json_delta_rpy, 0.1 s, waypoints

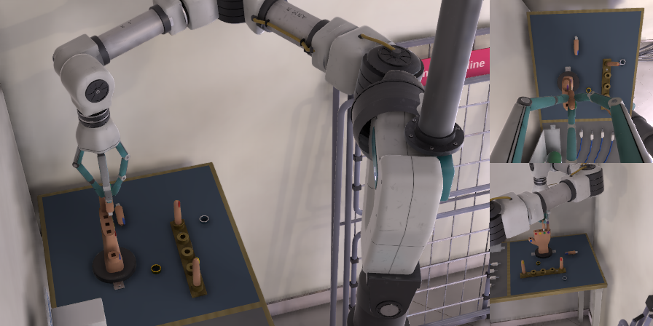R 565 -209 220, -1 0 -100, -98 20 1, 10, tips 0 -11 199, 11 6 199, -9 5 199. Base. Camera 202 904 1357, 5 -73 -68, -100 -7 0

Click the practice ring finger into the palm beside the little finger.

{"arm": {"position": {"x": 12.3, "y": 1.7, "z": -1.6}, "rotation": {"roll": 0.1, "pitch": -0.4, "yaw": 3.5}, "grip": 0.00, "thumb": {"thumb_x": 0.0, "thumb_y": 9.1, "thumb_z": -3.2}, "index": {"index_x": -12.9, "index_y": -8.0, "index_z": -5.0}, "middle": {"middle_x": 12.9, "middle_y": -6.8, "middle_z": -4.8}}, "base": {"forward": 0.1, "left": 0.1, "turn_left": 0.0}}
